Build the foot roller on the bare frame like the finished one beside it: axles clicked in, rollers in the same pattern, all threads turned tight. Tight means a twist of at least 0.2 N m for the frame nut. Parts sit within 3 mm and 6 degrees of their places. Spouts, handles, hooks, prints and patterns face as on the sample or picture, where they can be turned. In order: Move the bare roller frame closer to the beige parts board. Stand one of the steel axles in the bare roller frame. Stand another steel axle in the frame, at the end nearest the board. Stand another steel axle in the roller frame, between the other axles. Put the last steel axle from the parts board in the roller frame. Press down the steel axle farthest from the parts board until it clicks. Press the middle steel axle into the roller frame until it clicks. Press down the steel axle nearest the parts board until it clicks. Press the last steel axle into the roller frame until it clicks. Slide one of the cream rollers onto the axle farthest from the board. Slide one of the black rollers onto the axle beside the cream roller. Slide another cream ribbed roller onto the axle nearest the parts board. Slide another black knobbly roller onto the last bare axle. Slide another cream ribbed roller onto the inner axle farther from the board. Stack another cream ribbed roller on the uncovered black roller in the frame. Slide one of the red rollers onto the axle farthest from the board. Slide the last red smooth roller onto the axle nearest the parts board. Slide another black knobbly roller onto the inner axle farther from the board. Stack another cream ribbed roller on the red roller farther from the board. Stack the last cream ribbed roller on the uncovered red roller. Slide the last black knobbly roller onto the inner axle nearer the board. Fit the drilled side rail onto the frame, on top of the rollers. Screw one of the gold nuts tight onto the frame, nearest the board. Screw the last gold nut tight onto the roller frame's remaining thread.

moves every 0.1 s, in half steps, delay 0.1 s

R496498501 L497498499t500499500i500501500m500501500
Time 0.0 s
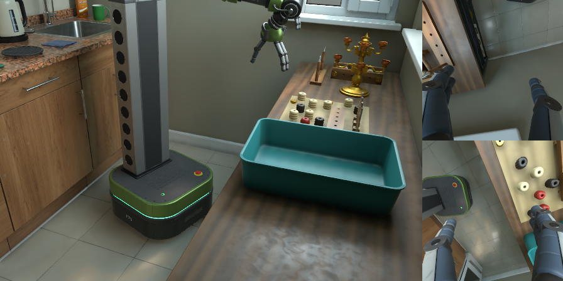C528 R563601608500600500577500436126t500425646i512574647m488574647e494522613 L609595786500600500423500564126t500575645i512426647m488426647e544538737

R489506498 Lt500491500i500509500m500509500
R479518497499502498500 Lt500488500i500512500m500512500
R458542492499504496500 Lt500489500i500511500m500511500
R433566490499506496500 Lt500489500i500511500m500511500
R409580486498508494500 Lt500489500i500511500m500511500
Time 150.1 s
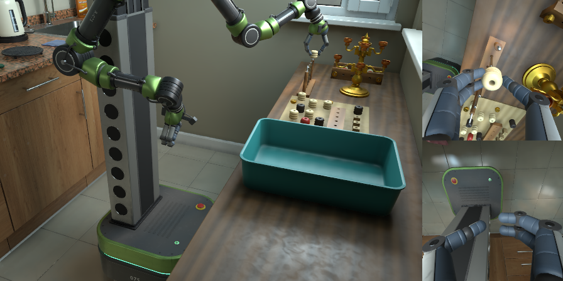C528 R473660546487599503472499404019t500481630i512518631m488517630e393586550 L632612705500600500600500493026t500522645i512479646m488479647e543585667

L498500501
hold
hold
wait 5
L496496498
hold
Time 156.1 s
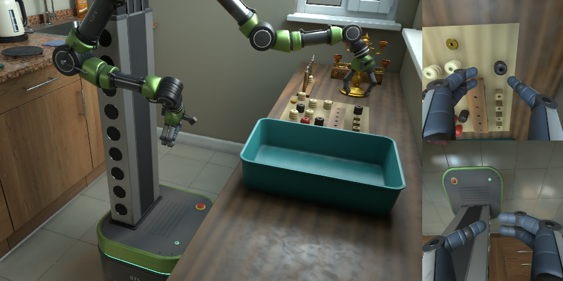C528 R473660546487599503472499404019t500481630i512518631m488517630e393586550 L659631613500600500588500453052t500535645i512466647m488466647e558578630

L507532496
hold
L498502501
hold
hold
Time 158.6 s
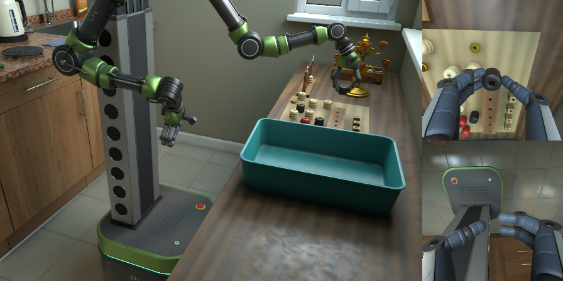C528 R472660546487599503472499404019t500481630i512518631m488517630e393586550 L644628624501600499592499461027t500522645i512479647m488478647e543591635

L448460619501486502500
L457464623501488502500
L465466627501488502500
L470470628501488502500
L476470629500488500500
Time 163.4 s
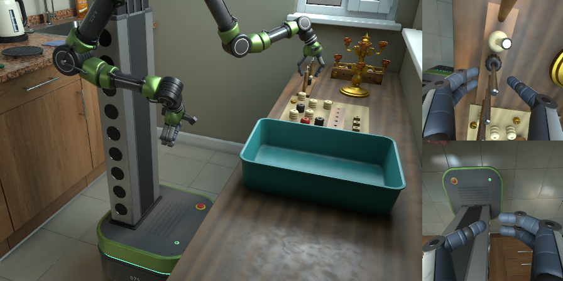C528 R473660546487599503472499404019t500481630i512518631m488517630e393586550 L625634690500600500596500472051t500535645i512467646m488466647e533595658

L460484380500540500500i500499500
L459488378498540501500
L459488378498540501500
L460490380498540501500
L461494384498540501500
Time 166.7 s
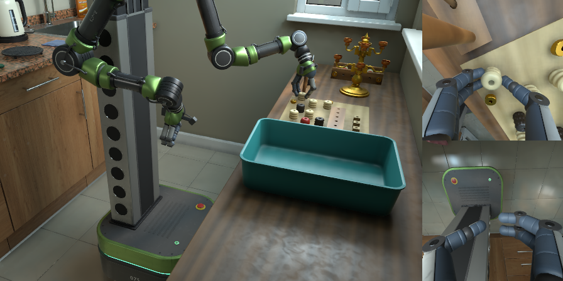C528 R472660546487599503472499404019t500481630i512518631m488517630e393586550 L610646647500600499565500424027t500522645i512478647m488478646e516604643

L498496501i500508498
L498484501500498500500
L498464501500496500500
L499430503500488500500
L501400504502480499500
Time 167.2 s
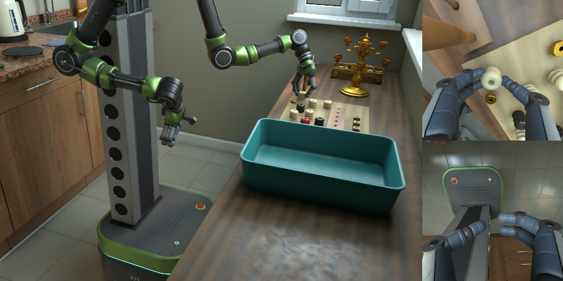C528 R473660546487599503472499404019t500481630i512518631m488517630e393586550 L611644647499600499566500425027t500522645i512478647m488478646e516604643

L502378511502470499500
L505370518500464500500
L508374530500458500500
L512386543500456500500
L515410555500456500500
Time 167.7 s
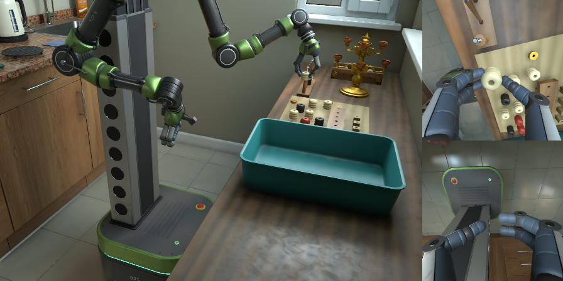C528 R472660546487599503472499404019t500481630i512518631m488517630e393586550 L612620650500600499580500440027t500522645i512478647m488478646e522602644

L519436564500458500500
L522464572500462500500
L524484578500468500500
L525506584500468500500
L524522583500466500500
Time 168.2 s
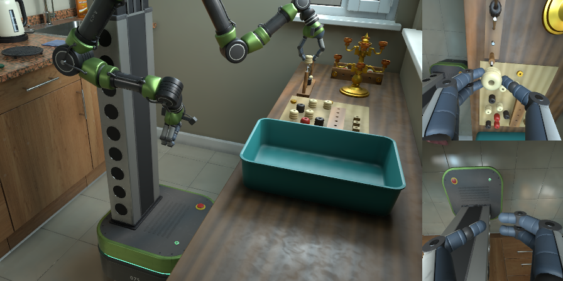C528 R473660546487599503472499404019t500481630i512518631m488517630e393586550 L616607664500600499594500467027t500522645i512478647m488478646e530598649

L518532563502470499500
L509530535502478499500t500490497i500509497m500508498
L502518511502488499500t500489497i500510497m500509498
L498508501
hold
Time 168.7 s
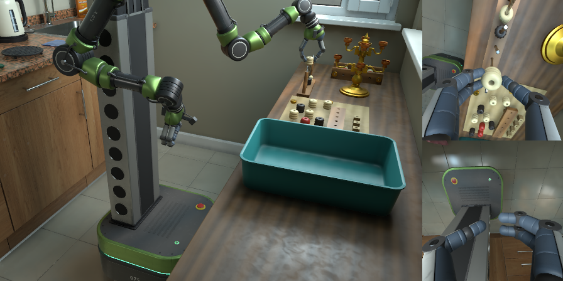C528 R473660546487599503472499404019t500481630i512518631m488517630e393586550 L620613676500600499599500485027t500522645i512478646m488478646e531597652

hold
hold
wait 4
L496504498
L498510497
L498518497
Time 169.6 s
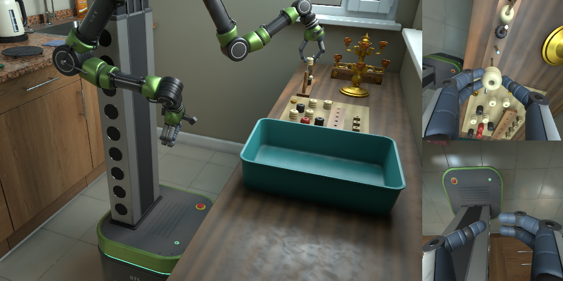C528 R473660546487599503472499404019t500481630i512518631m488517630e393586550 L620614675500600499599500486026t500522645i512478646m488478646e531597652

L498526497
L497538499
L497550499
L497572499
L497592499
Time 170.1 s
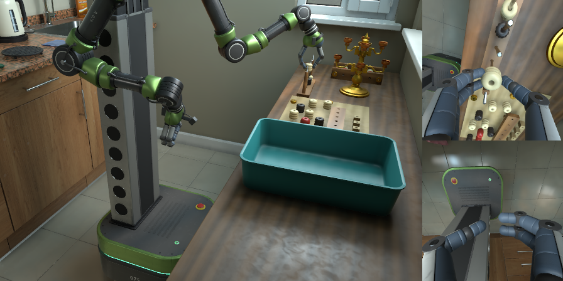C528 R473660546487599503472499404019t500481630i512518631m488517630e393586550 L620621675500600499599500486026t500522645i512478646m488478646e528599651

L497602499
L497598499
L497576499t500488496m500509497
L499552498i500511497m500510497
L499526498
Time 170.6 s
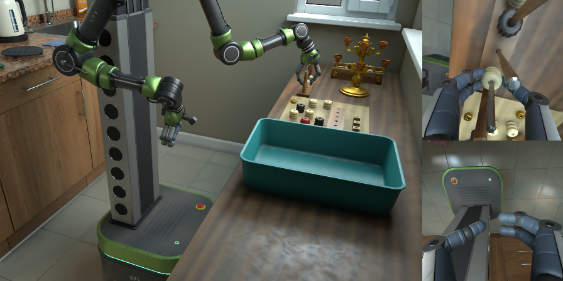C528 R473660546487599503472499404019t500481630i512518631m488517630e393586550 L620641675500600499599500486026t500521645i512478646m488478646e523601649

hold
L497502499
hold
L497498499
Lt500491497i500508498m500507498
L499496498t500497499i500503499m500502499
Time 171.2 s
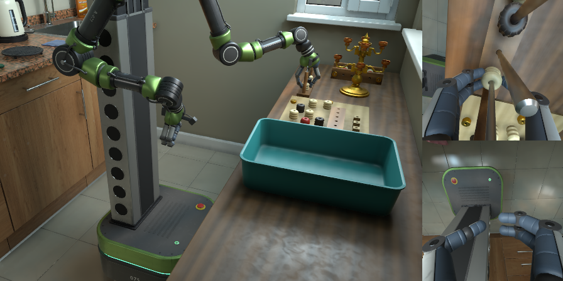C528 R473660546487599503472499404019t500481630i512518631m488517630e393586550 L620644675500600499599500486026t500522645i512479647m488478646e522601649

L499494498t500501500i500499500m500499500
L499492498t500502500i500498500m500498500
L497490499t500503500i500497500m500497500
L497484499t500504500i500496500m500496500
L498474497t500511500i500490500m500490500
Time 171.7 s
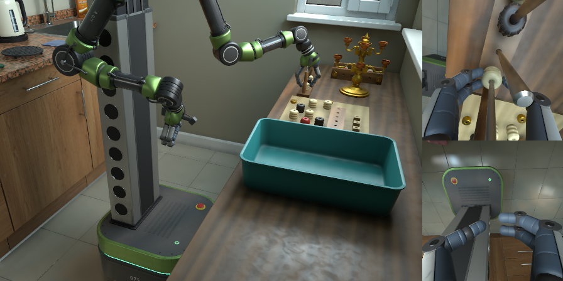C528 R473660546487599503472499404019t500481630i512518631m488517630e393586550 L620643675500600499599500486032t500525645i512476647m488476647e522601649

L494456484500506500500
L489444462500512500500
L479450430500516500500
L472466401500516500500
L467480383500516500500
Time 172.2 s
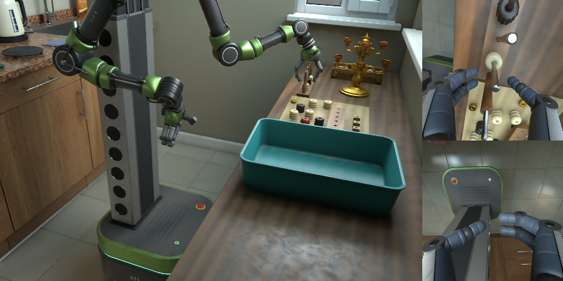C528 R473660546487599503472499404019t500481630i512518631m488517630e393586550 L618634668500600499598499480052t500535645i512466647m488467647e522602648

L465486376500518500500
L467490375500518500500
L467492375500518500500
L465492376498516501500
L464490375498516501500
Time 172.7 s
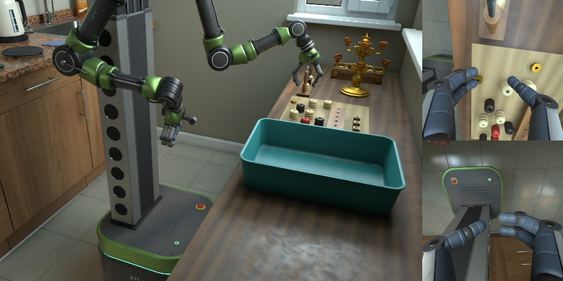C528 R473660546487599503472499404019t500481630i512518631m488517630e393586550 L611632642501600500594500467052t500535645i512466647m488466647e514605640

L465492376498516501500
L466496378500518500500
L470512395500518500500
L475528413500518500500
L483540446
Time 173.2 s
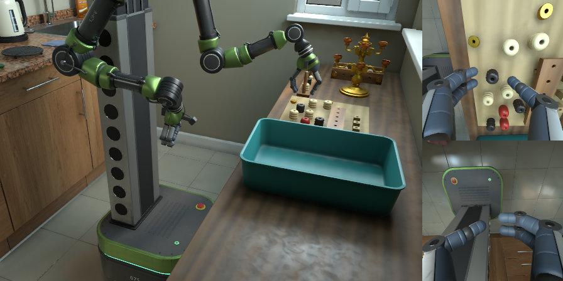C528 R472660546487599503472499404019t500481630i512518631m488517630e393586550 L603631617500600500590500456052t500535645i512466647m488466647e508606635

L492540474498508501500
L497528492
hold
hold
hold
